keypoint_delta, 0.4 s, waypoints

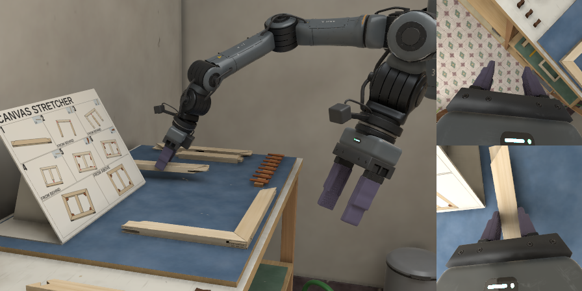R -157 401 1395, -46 88 9, 20 0 98, 38. L 193 281 731, -40 91 -13, -32 0 95, 60. Base. Camera 460, 0 24 97, 100 -1 0

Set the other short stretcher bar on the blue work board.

R558473460510500540496500466 L500500500 B500500500
